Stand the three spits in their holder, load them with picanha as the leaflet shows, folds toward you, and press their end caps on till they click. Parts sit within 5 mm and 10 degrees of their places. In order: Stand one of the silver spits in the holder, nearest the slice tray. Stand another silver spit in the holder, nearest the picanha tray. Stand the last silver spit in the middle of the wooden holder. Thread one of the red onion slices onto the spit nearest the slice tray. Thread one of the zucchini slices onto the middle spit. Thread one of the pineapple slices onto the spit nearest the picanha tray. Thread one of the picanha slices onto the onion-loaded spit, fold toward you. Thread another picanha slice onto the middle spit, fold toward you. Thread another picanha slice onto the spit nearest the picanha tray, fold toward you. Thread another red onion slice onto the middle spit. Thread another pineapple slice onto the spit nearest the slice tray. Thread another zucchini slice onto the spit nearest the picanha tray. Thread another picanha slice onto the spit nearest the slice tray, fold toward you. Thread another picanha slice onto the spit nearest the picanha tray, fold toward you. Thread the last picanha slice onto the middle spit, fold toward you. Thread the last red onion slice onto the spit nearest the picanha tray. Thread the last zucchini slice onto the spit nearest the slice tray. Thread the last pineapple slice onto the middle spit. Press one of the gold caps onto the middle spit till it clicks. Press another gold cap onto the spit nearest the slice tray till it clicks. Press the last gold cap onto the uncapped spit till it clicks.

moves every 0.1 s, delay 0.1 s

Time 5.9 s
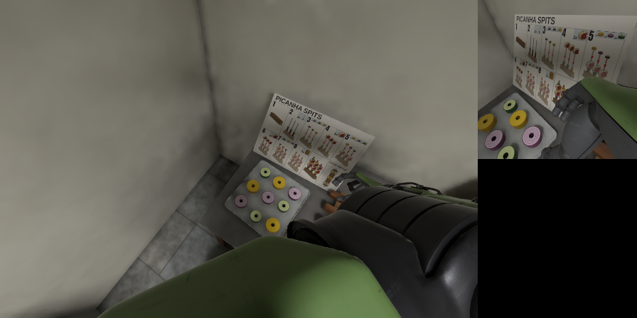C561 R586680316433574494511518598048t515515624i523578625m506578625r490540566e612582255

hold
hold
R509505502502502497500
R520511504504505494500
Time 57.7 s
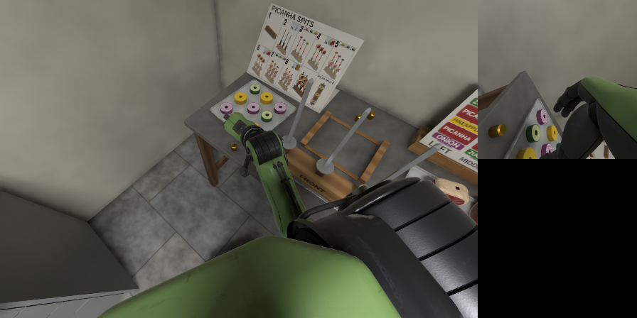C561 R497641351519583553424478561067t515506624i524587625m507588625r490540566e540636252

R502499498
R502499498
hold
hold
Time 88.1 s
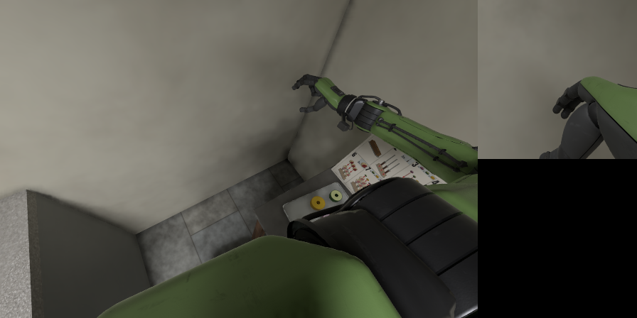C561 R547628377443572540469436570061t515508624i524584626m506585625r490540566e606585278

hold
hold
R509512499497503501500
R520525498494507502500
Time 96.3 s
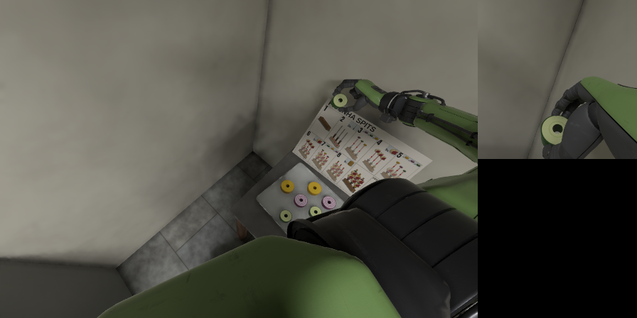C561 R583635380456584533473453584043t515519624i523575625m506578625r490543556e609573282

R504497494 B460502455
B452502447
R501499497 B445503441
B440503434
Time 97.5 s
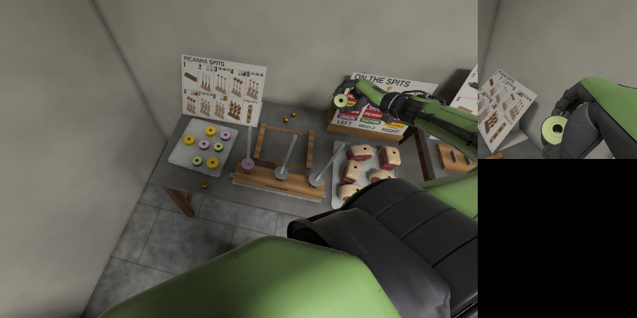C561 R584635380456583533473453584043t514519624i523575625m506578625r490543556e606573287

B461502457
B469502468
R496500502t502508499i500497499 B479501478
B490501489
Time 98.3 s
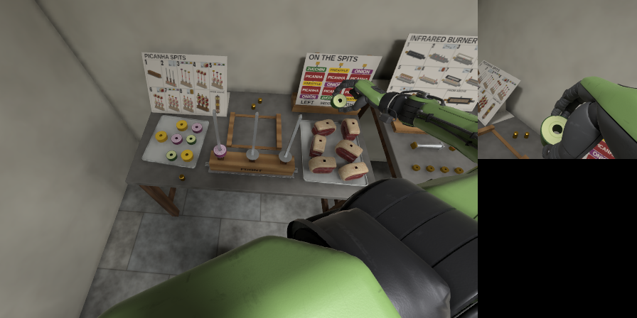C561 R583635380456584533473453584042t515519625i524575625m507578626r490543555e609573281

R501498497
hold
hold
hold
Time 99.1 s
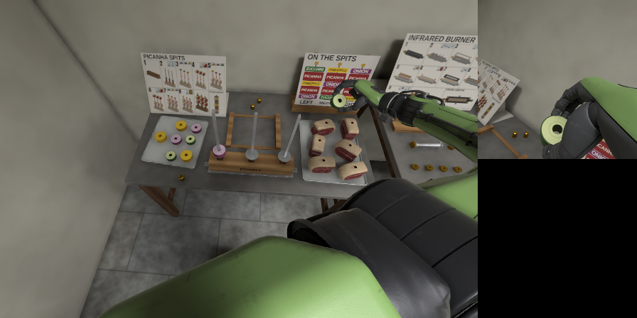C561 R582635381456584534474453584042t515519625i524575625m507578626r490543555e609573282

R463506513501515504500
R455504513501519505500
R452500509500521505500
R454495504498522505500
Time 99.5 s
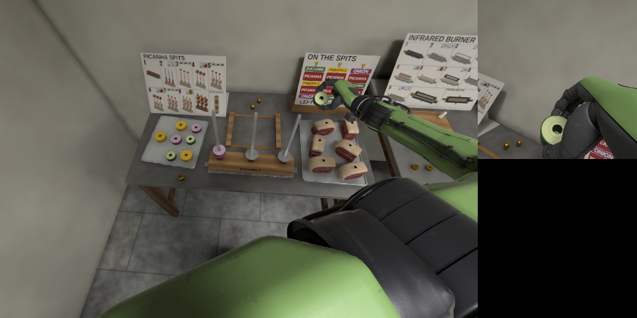C561 R566637386460580544498451587042t515519625i524575625m507578626r490543555e607583279

R457491498497522505500
R459489493495521506500
R460487487493520507500
R462485482491519508500t502509499i499498500
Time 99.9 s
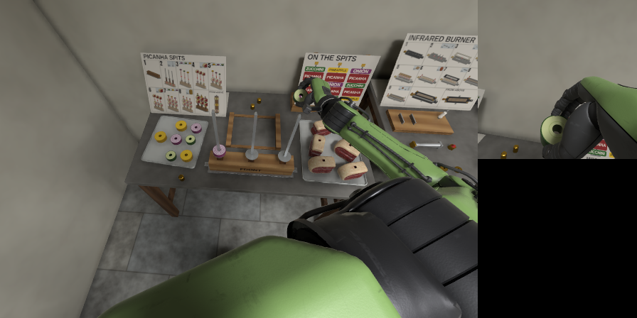C561 R547633384468580551530458585042t515519625i524575625m507578626r490543555e598600277

R464484476489518508500
R465483470486517508500
R466482464485515509500
R467482462484513510500
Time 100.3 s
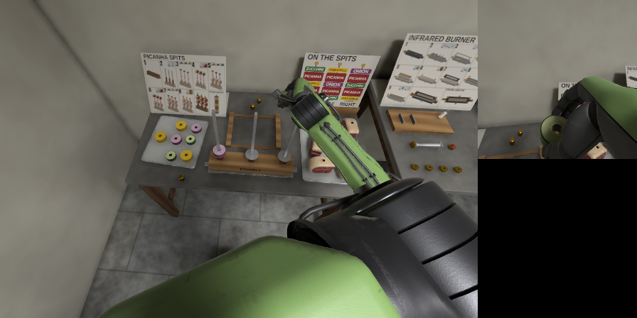C561 R532625373471585545556478580042t516520625i523576625m507578626r490543555e581616278

R473485466485509508500
R479489473488506506500
R489494484t500508498
R497499495498501501500
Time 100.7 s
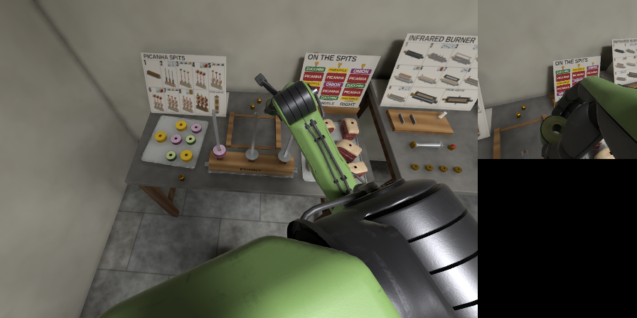C561 R521619359465588533567499574042t516520625i523576625m507578626r490543555e562624283

hold
hold
hold
hold
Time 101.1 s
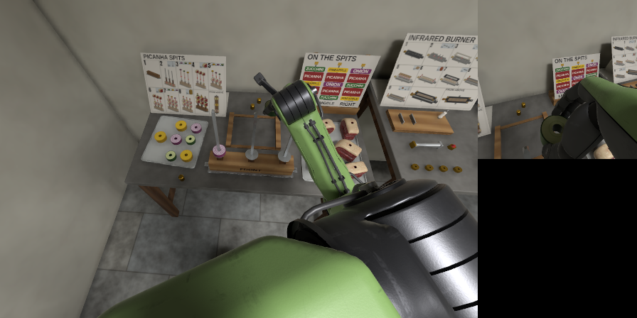C561 R521619359465588532567500574042t516520624i523576625m507578626r490543555e560625283

R488501504499494499500
R477502507499488498500
R474503508499487498500
R476503507500488498500
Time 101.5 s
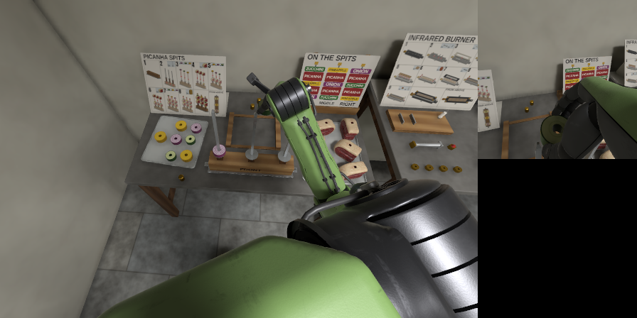C561 R514620360464589527559499581042t516520624i523576625m507578626r490543555e555626284

R485507504500492499500
R494510501500496500500t499507499i500497499m499494498
R499512499500498500500
R500511499
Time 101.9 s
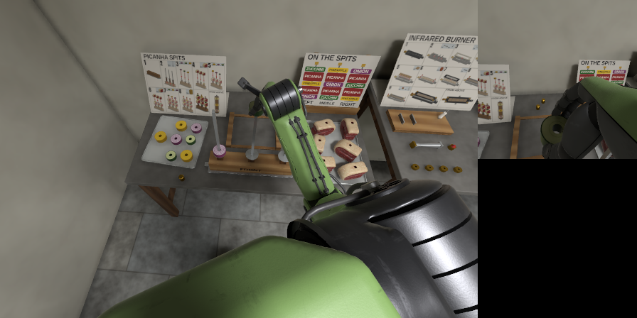C561 R509623362463590523550499587042t515519624i523575625m506578626r490543555e549628283

R500512500500499500500
R499514500500499500500
R500521500500498500500
R500529500500497500500
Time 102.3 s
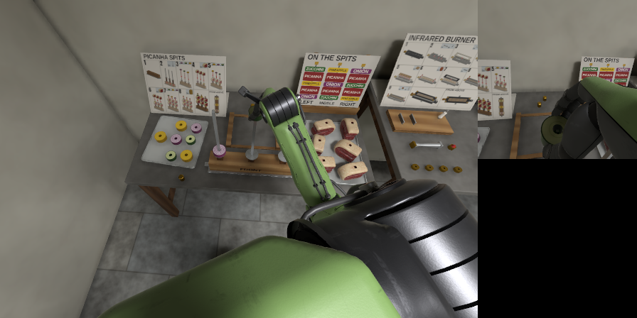C561 R509629362462590522548499588042t515519624i523575625m506578625r490543555e551629280

R500537499500497500500
R500542499500496500500
R501544500500496500500
R501544500500496500500
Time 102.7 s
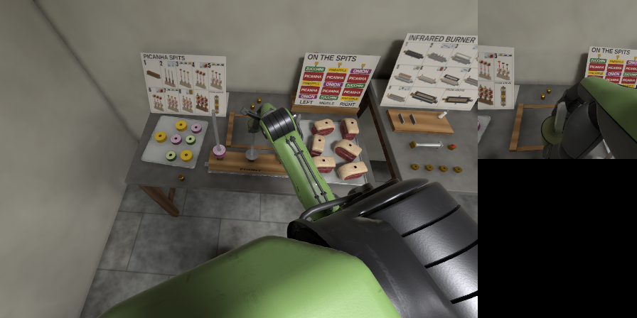C561 R509646362461590520543499590042t515519624i523575625m506578625r490543555e553631271

R500544500501496501500
R500544500501496501500
R501543500500497500500
R501543499500497500500
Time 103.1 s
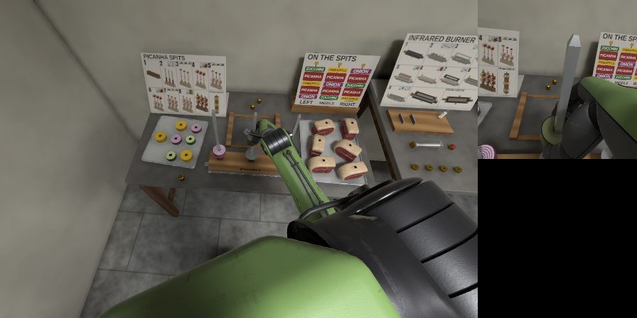C561 R509666362460590518538498592042t515519624i523575625m506578625r490543555e553633264

R500544500500497500500
R501543500500498500500
R501536500500498500500
R501527500
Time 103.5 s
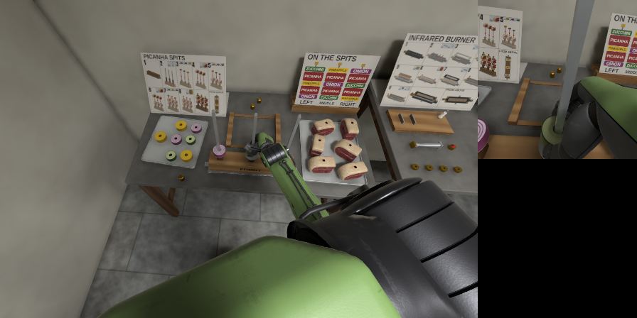C561 R509685361459590516534499594042t515519624i523575625m506578625r490543555e550634262

R500514500500499500500
hold
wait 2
Rt500506499i500498500m500496499
R501500500t500502500i500499500m500499500
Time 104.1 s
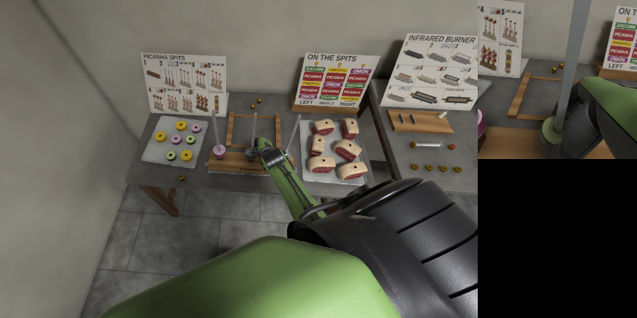C561 R509690361459590516533499594042t515520624i523575625m506578625r490543555e549634263

Rt500499500i500501500m500501500
Rt500497500i500502500m500502500
Rt500496500i500503500m500503500
Rt500496500i500504500m500504500
Rt500488500i500511500m500510500r500498504
Rm500507500r500497506
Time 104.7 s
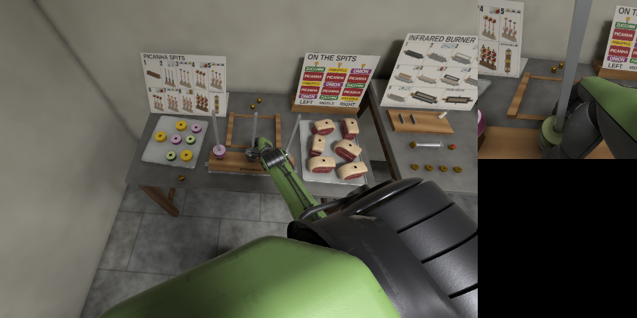C561 R509690361459590516533499594050t515516624i524579625m506582625r490543555e549634263

Rr500498507
Rr500499506
Rr500500504
Rr500500503
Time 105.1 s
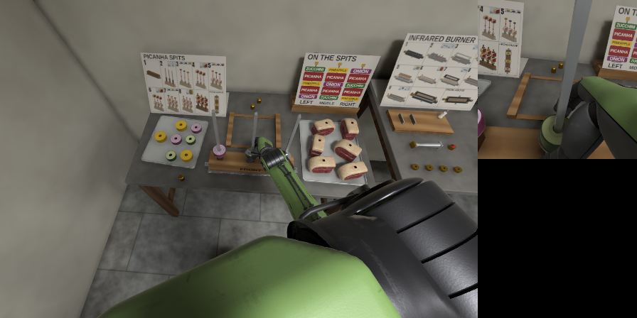C561 R509690361459590516533499594068t515505624i524588625m506589625r490541563e549634263

hold
hold
R501498499500500500500
R507491497500502500500
R513485494500503500500
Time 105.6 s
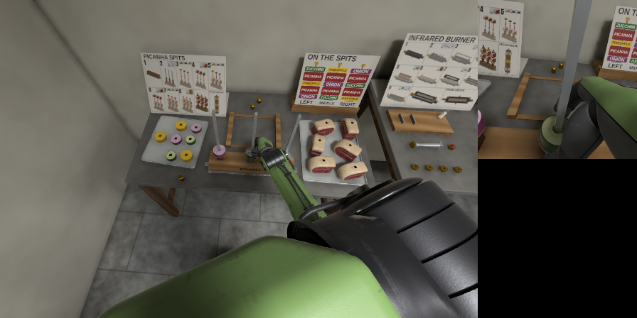C561 R509690361459590516533499594069t515505624i524588625m506589625r490541566e549634263

R516481488499502498500
R516481480498500495500
R510483469497494492500
R502486458496488489500
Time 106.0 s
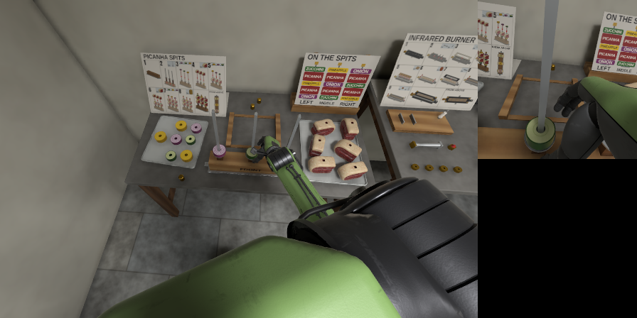C561 R516682356462591516536499593069t515505624i524588625m506589625r490541566e557632258

R494487452496486489500
R489486451496486491500
R489488458496488494500
R492492468497492496500
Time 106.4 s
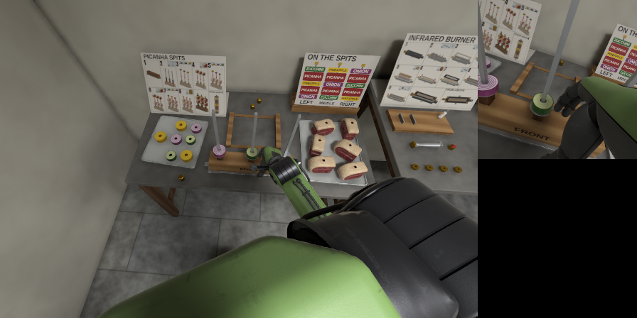C561 R516676336475597504517500599069t515505624i524588625m506589625r490541566e561631245

R496496483498496498500
R498499494
R498501499
hold
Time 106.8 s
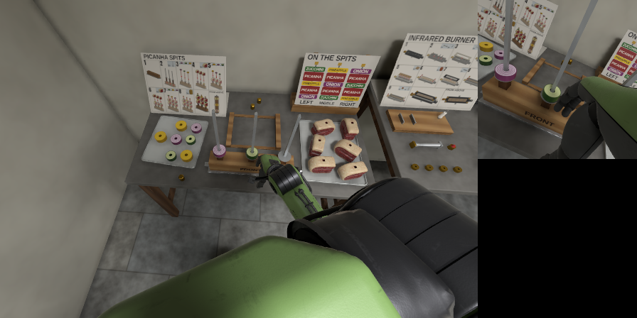C561 R514674327479598500510502600069t515505624i524588625m506589625r490541566e561631239

hold
hold
B500500505
B500500519
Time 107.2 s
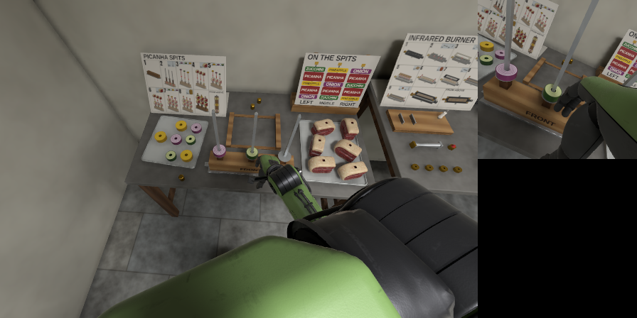C561 R514674327478598500510502600069t515505624i524588625m506589625r490541566e561631239

B500500537
R498500501 B500500547
B500500544
B500500530
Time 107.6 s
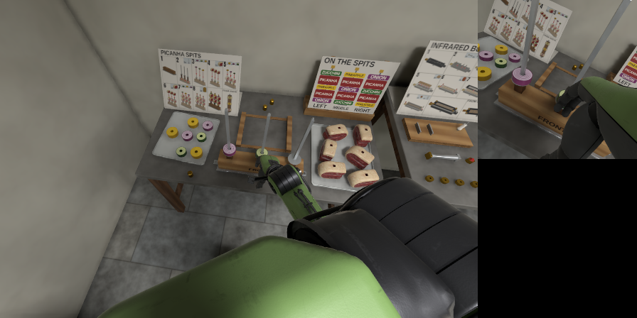C561 R513674327478598500510502600069t515505624i524588625m506589625r490541566e560631239

R501500499 B501500514
R502500499 B507500514
B516500528
B524501546
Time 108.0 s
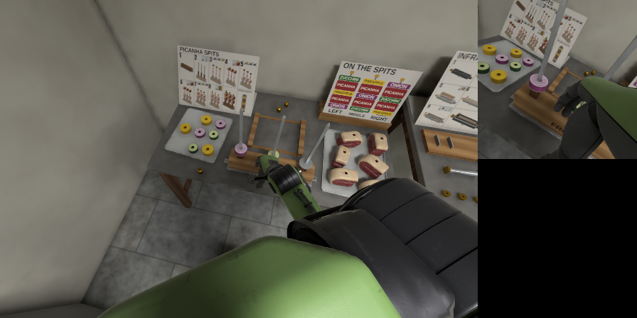C560 R514674328478598500510502600069t515505624i524588625m506589625r490541566e560631240

R496501504 B530502558
B532502561
B530501555
B524501544
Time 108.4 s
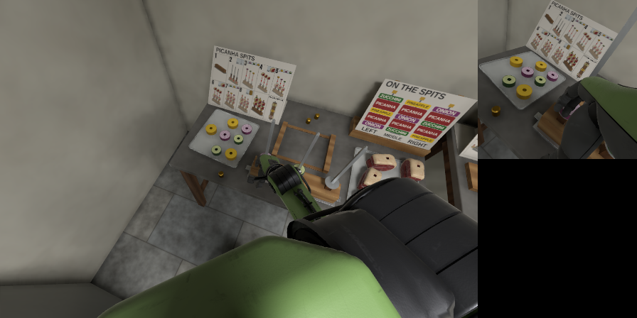C561 R514674327478598500510503600069t515505624i524588625m506589625r490541566e560631238

R501499497 B515500530
B506500512
R502499497
hold
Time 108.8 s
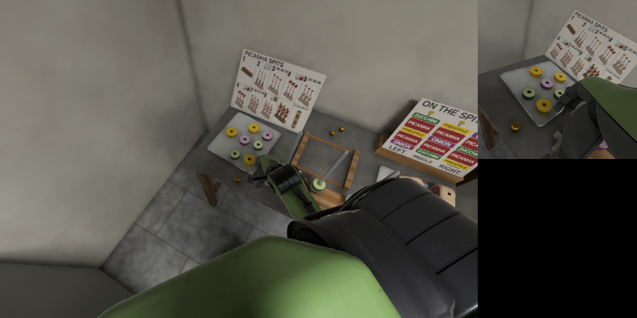C561 R514674327478598499510503599069t515505624i524588625m506589625r490541566e561631238

hold
hold
R499502503
R499509510500502501500
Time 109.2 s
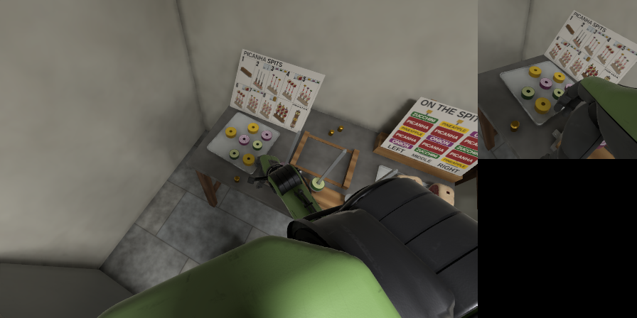C561 R514674327478598500510502600069t515505624i524588625m506589625r490541566e560631239

R500518520501504503500
R500530533502506505500
R500538543503508506500
R501541548503510508500
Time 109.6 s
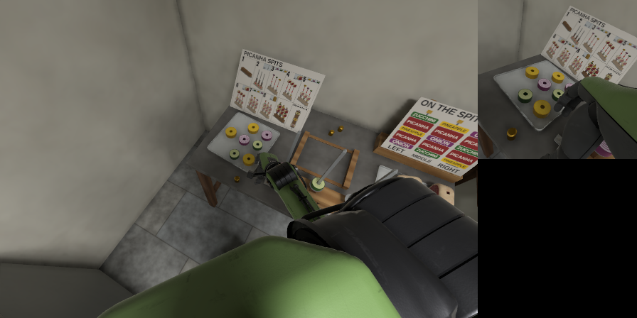C561 R513682336474597503515501599069t515505624i524588625m506589625r490541566e557632245

R503541549503511508500
R505539546504510509500
R506535542504510509500
R506527533503509508500
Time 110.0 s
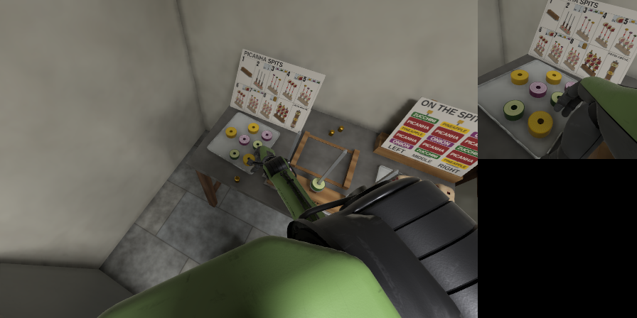C561 R513699356464593511530500596069t515505624i524588625m506589625r490541566e550634261

R505518524502507506500
R504510513501504503500
R503503504501501501500
hold
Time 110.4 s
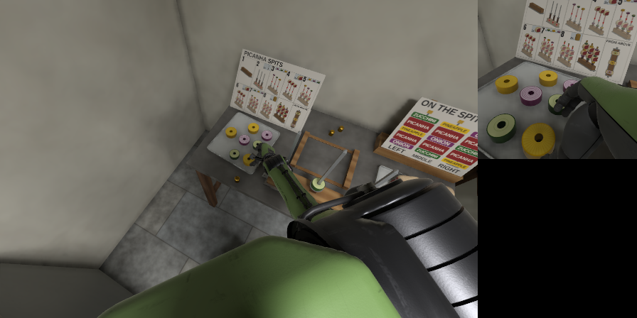C561 R514708367457588518539501592069t515505624i524588625m506589625r490541566e544633272

hold
hold
hold
hold
hold
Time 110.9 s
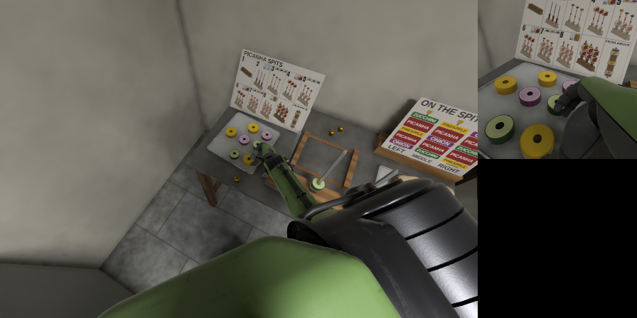C561 R515708367457588518539500592069t515505624i524588625m506589625r490541566e545633273

hold
R492507505500499500500
R483515509500498500500
R481519509500497500500
R486519506
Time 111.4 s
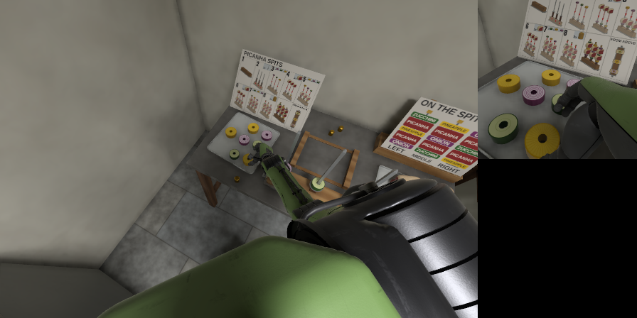C561 R511711369456588518538500593069t515505624i524588625m506589625r490541566e540632277

R493516502500499500500
R499513500
R501507500
R500502500
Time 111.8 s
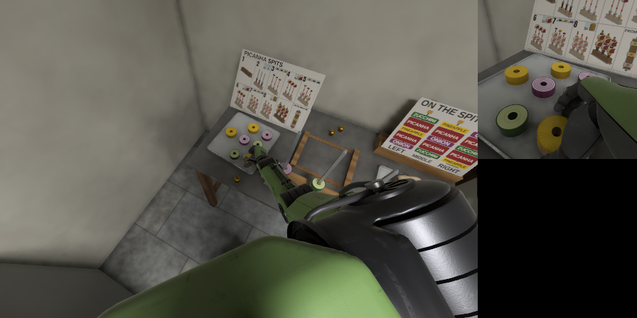C561 R507719370456588517535500593069t515505624i524588625m506589625r490541566e533629286

hold
hold
hold
Rt500505500i500494500m500496500
Rt500511500i500493500m500489500
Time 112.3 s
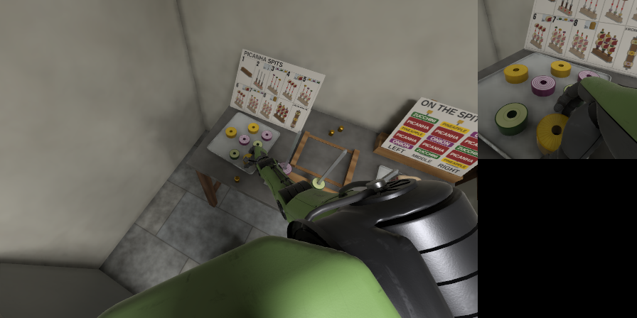C561 R507719370456588517535500593069t515505624i524588625m506589625r490541566e533628287

Rt500506500
Rt500505500i500494500m500495500
Rt500501500i500499501m501500500
Rt500506500i500498501m500499500r500500499
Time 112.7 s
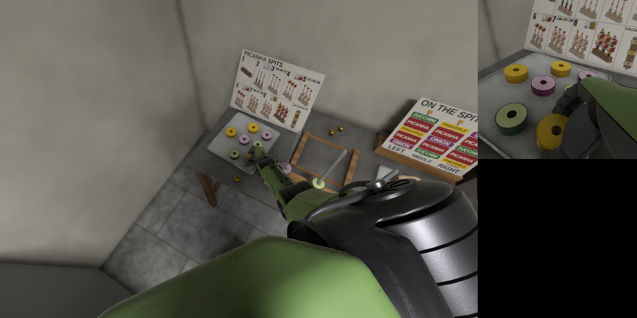C561 R507719370456588517536500593053t515512624i524580625m506580625r490541566e533628287

R500499500t501509499i500498500m500496499r500500497
R500494500
R500487501t500508499i500496499m500493498r500500497
R499477503499500499500i500496500m500493499r500500497
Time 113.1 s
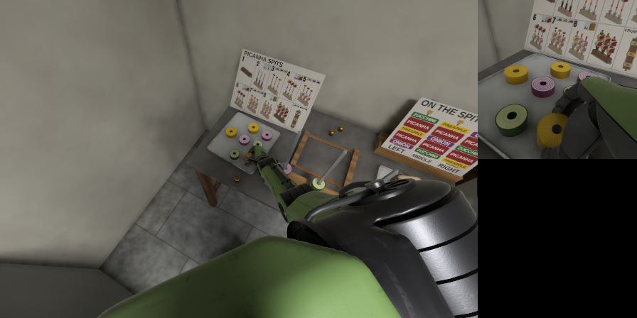C561 R508718370456588516536500593050t516515624i524579625m506581625r490541563e534629285

R498468507498501499500t500508500m500493499
R496457515496503499500r500500497
R494448520493504498500
R495440520493505497500t500509499r500501497
